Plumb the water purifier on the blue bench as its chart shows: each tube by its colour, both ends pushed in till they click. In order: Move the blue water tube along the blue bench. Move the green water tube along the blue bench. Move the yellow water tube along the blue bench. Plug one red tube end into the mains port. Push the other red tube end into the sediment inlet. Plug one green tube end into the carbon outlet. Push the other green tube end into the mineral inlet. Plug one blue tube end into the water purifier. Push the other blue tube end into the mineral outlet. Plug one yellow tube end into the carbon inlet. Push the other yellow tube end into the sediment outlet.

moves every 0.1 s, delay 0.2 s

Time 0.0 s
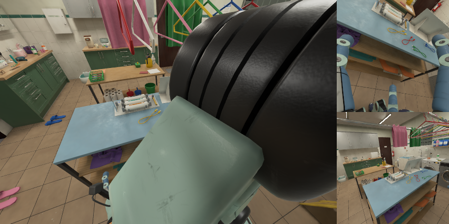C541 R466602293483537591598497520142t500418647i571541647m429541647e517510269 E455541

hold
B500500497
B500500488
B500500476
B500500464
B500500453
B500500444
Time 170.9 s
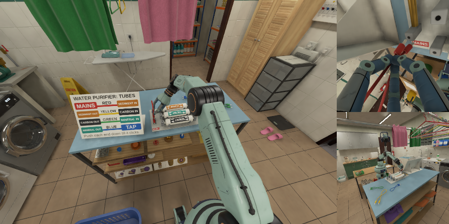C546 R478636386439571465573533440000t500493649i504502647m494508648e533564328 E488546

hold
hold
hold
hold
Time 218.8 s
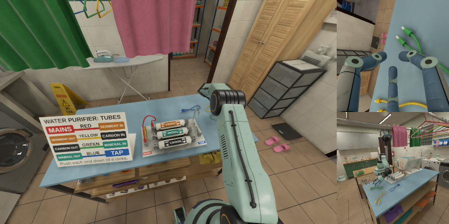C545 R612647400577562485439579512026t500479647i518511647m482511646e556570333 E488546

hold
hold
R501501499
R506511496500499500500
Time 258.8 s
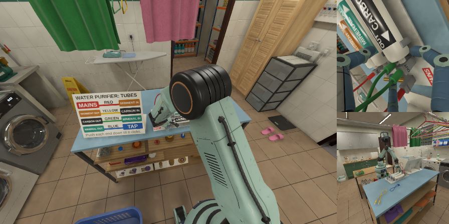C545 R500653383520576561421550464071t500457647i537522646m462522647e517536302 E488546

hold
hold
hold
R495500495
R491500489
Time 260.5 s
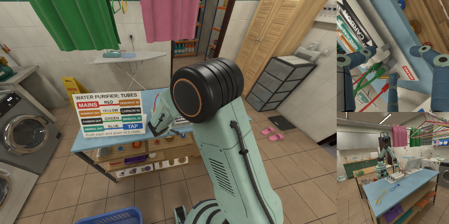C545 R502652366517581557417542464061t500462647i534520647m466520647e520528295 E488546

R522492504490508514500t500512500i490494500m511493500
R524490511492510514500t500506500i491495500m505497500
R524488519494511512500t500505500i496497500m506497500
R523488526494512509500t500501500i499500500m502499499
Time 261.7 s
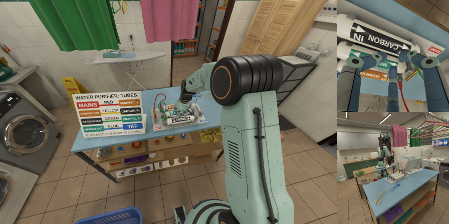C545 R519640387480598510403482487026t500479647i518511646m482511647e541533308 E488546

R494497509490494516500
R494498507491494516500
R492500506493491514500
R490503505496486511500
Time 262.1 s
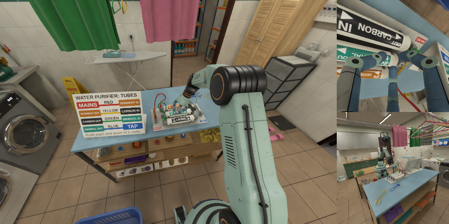C546 R515639390458591494411458483026t500479647i518511646m482511647e546543317 E488546

R489506505498484509500
R488506505498483508500
R488506504499483508500
R488507504500483509500
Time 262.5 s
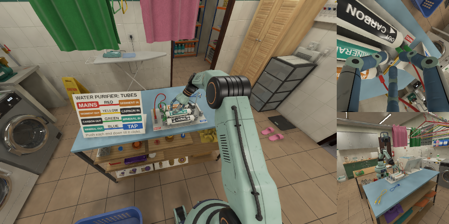C545 R510640392449583479424445466026t500479647i518511646m482511647e546555326 E488546

R487507504500483509500
R487507504500483510500
R490505504499487508500
R496503502
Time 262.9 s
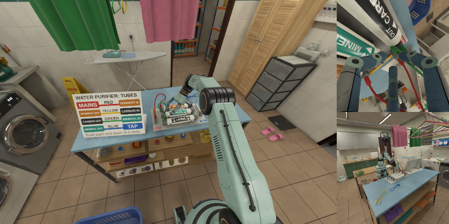C545 R505642394446576465443436448026t500479647i518511646m482511647e544572332 E488546

R499501500500499501500
hold
hold
R496505493
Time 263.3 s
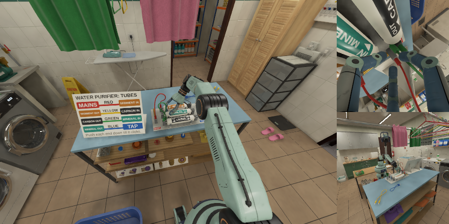C545 R504643394446575461448434446026t500479647i518511646m482511647e544577334 E488546

R492509486
R490507486
R491503490
R493501493
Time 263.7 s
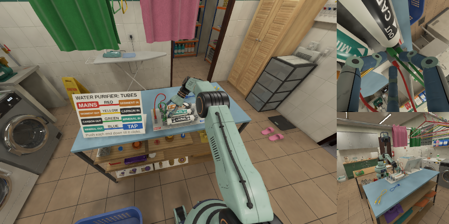C545 R501646390445574461448434446026t500479647i518511646m482511647e542571332 E488546

R494500494
hold
R499500499
hold
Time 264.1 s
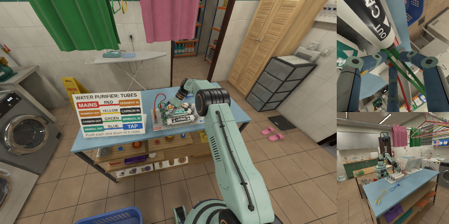C545 R498646387446575461448434446026t500479647i518511646m482511647e541568331 E488546

hold
R499499500503500497500t500506500i496498500m504497500
R499499499506501493500
R499498498508501492500t500506500i496498500m504497500
R498498498508501492500t500506500i496497500m505497500
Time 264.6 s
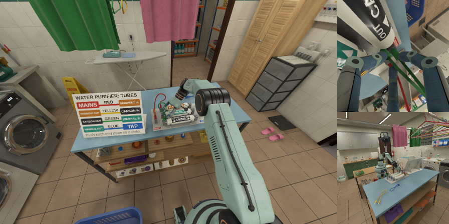C546 R498646387448577464446437444022t500482647i517510646m484510647e540565329 E488546

R498498499507501491500t500506500i496497500
R499499499507501492500t500506500i496497500m505497500
R499499499504500495500t500506500i496498500m505497500
Rt500507499i496498500m505497499
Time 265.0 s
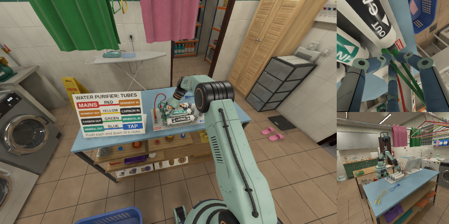C545 R498646387457587474438451439010t500488647i512507647m488507647e537556325 E488546

Rt500508499i496498500m506496499
Rt500509498i496497500m502498499
Rt500504498i495497500
Ri494496499
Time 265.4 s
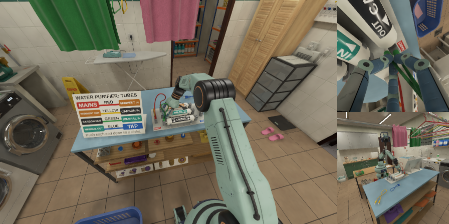C546 R498646387460588476436454438005t500491649i509505647m490507648e536555324 E488546

R501496502i493496499
R501490505t500508497i495497497m506495497
R500482508t500514494i488493492m514491492
R500479509t500519490i482489486m521488486
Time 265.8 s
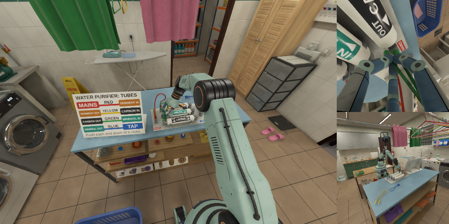C546 R498644387460588476436454438004t500491649i506504648m488507649e537555324 E488546

R501486506t500520488i479488484m523486484
R501495502
R500499500
hold
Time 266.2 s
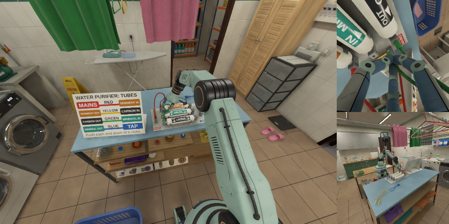C546 R498638390460588476436454438001t500493648i505503647m489507648e537555324 E488546

R499499501
R497497506500502496500
R495495512500504493500
R494495514501505492500
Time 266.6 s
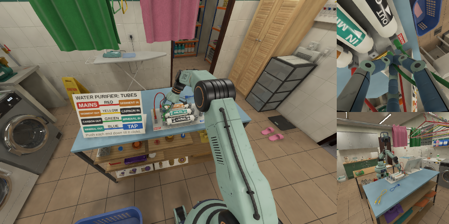C545 R498637391461589476436455438001t500493648i505503647m489507648e536556325 E488546

R493497514501505491500
R493498515500506491500
R494500514500505492500
R496501509500503495500
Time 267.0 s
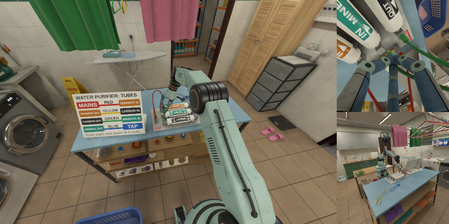C545 R496635397471593479426464443001t500493648i505503647m489508648e532563327 E488546

hold
hold
hold
R503503500
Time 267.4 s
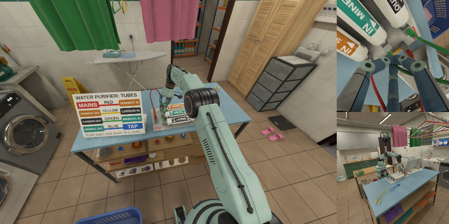C545 R494636400476595480421469447001t500493648i505503647m489508648e530567329 E488546

R505506500
R502507501
R498506501
R496505500
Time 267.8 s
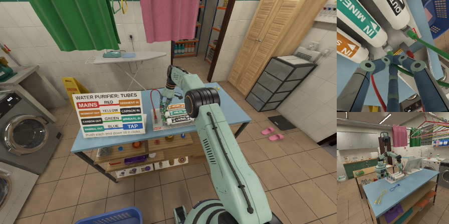C545 R496637400475595480421469447001t500493648i505503647m489508648e531567329 E488546

R496504500
R497504500
R497504501
R497504501
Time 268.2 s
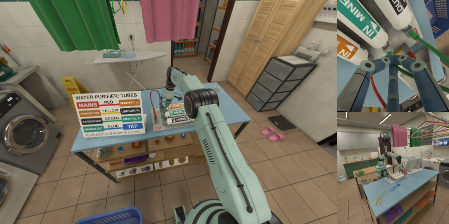C545 R494639400475595480422469447001t500493648i505503647m489508648e530569329 E488546

R497504500
R496504500499500503500
R495503500498500505500
R495503500497501506500
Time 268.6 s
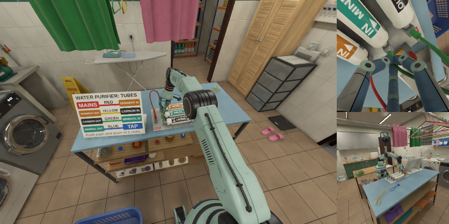C545 R493640401475595480422468447001t500494648i505503647m489508648e529570330 E488546

R495503499497501506500
R497502499
hold
R499502500
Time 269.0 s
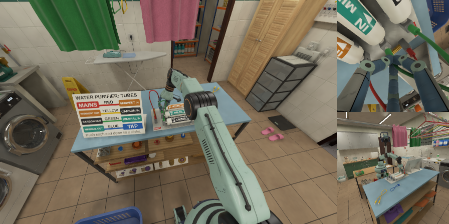C545 R491641400467592478424460448001t500494648i505504647m489508648e531572331 E488546

hold
R499503500
R499507500
R499511499499500500500
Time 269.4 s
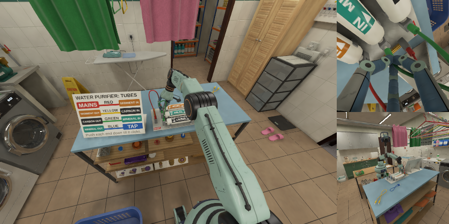C545 R491641400467592478424460448001t500494648i505504647m489508648e531573331 E488546

R500513499
R500515499
R498517499
R497517499
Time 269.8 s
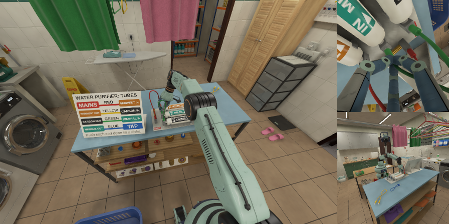C545 R491643401466592478424460448001t500494648i504504647m489509648e530574331 E488546

R496516498
R496516498
Ri482486486
hold
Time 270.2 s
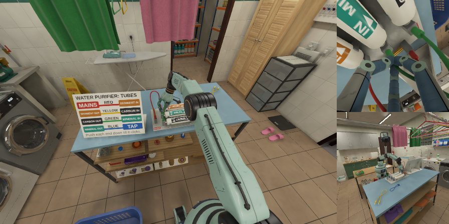C545 R490645401466592478424460448001t500496647i504506646m489510647e530574332 E488546

R496515498t500515492i483487488m521484488
R496511499t500513493i486489490m518485490
R497507499t500511494i488490492m516487491
R498504499t500511495i489491493m515488493
R499500500t500510495i490492494m514489493
R500496500t500510495i491492494m513489493
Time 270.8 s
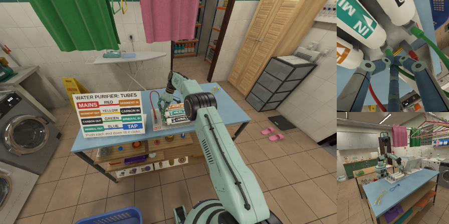C545 R491644401466591478424460448001t500495647i504505647m489510647e531574331 E488546

R500494500t500510495i491493494m513490493
Rt500510495m512490494
Rt500510495i491494495m512491494
R500497500i491494495
